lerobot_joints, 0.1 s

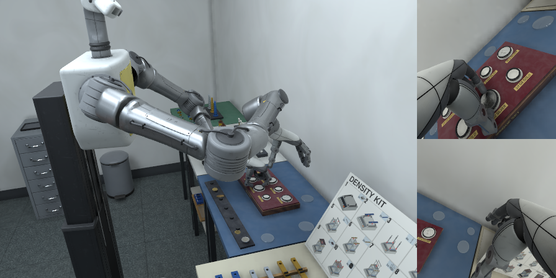R joints 61 47 -57 101 -137 79 -116, 647 -116 273, 0 0 -100, 100 0 0, 104, tips 9 -10 133, 25 112 135, 7 113 135, -11 113 131. L joints 41 39 -83 99 6 -63 90, 588 114 43, 1 0 -100, -100 6 -1, 19, tips 16 -26 122, 18 -75 123, 7 -47 80, -11 -43 71. Torso joints 906. Base. Camera 335 -1167 851, 4 91 -40, 100 -7 -6
{"right_j1.pos": 61.5, "right_j2.pos": 46.7, "right_j3.pos": -57.2, "right_j4.pos": 101.5, "right_j5.pos": -136.9, "right_j6.pos": 78.7, "right_j7.pos": -115.7, "right_grip.pos": 100, "right_thumb_x.pos": 8.8, "right_thumb_y.pos": -10.0, "right_thumb_z.pos": 133.1, "right_index_x.pos": 24.9, "right_index_y.pos": 112.2, "right_index_z.pos": 134.9, "right_middle_x.pos": 6.5, "right_middle_y.pos": 112.7, "right_middle_z.pos": 135.3, "right_ring_x.pos": -11.4, "right_ring_y.pos": 113.1, "right_ring_z.pos": 131.3, "left_j1.pos": 40.7, "left_j2.pos": 38.6, "left_j3.pos": -82.9, "left_j4.pos": 99.2, "left_j5.pos": 6.3, "left_j6.pos": -62.7, "left_j7.pos": 89.6, "left_grip.pos": 18, "left_thumb_x.pos": 15.6, "left_thumb_y.pos": -25.8, "left_thumb_z.pos": 122.0, "left_index_x.pos": 17.5, "left_index_y.pos": -75.5, "left_index_z.pos": 123.5, "left_middle_x.pos": 7.1, "left_middle_y.pos": -46.8, "left_middle_z.pos": 80.3, "left_ring_x.pos": -10.6, "left_ring_y.pos": -43.1, "left_ring_z.pos": 70.9, "t1.pos": 905.9, "forward.pos": 0.0, "left.pos": 0.0, "turn_left.pos": 0.0}

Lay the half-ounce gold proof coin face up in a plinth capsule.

{"right_j1.pos": 61.5, "right_j2.pos": 46.7, "right_j3.pos": -57.2, "right_j4.pos": 101.5, "right_j5.pos": -136.9, "right_j6.pos": 78.7, "right_j7.pos": -115.7, "right_grip.pos": 100, "right_thumb_x.pos": 8.8, "right_thumb_y.pos": -9.9, "right_thumb_z.pos": 133.1, "right_index_x.pos": 24.9, "right_index_y.pos": 112.2, "right_index_z.pos": 134.9, "right_middle_x.pos": 6.5, "right_middle_y.pos": 112.7, "right_middle_z.pos": 135.4, "right_ring_x.pos": -11.4, "right_ring_y.pos": 113.0, "right_ring_z.pos": 131.4, "left_j1.pos": 40.9, "left_j2.pos": 38.8, "left_j3.pos": -82.8, "left_j4.pos": 99.7, "left_j5.pos": 6.6, "left_j6.pos": -63.1, "left_j7.pos": 89.5, "left_grip.pos": 18, "left_thumb_x.pos": 15.5, "left_thumb_y.pos": -26.1, "left_thumb_z.pos": 122.0, "left_index_x.pos": 17.5, "left_index_y.pos": -75.4, "left_index_z.pos": 123.5, "left_middle_x.pos": 7.1, "left_middle_y.pos": -46.9, "left_middle_z.pos": 79.6, "left_ring_x.pos": -10.6, "left_ring_y.pos": -43.9, "left_ring_z.pos": 70.2, "t1.pos": 906.0, "forward.pos": -0.1, "left.pos": 0.0, "turn_left.pos": 0.0}
